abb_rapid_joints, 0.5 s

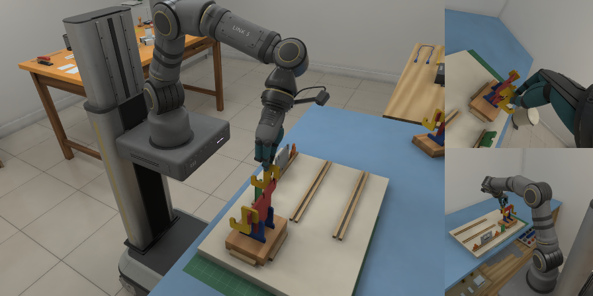R joints 22 20 18 87 -48 77 98, 491 -175 190, 0 -6 -100, -2 -100 6, 0, tips 13 33 105, 13 46 106, 6 37 54. Torso joints 465. Base. Camera 707 -646 586, -47 68 -56, 84 54 -5
MoveAbsJ [22.0,19.5,17.5,86.9,-47.6,76.5,98.0], vmax, fine, tool0;
g_MoveTo 0.0;
Set_thumb [12.8,33.4,105.0];
Set_index [13.5,46.3,105.8];
Set_middle [5.7,37.2,54.2];
Set_torso [465.0];
Set_base [0.0,0.0,0.0];

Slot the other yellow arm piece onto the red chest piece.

MoveAbsJ [21.9,19.7,17.3,89.5,-49.1,73.2,98.5], vmax, fine, tool0;
Set_thumb [13.7,41.4,102.5];
Set_index [15.5,38.2,102.7];
Set_middle [5.7,37.3,54.2];
Set_base [0.1,-0.1,0.0];
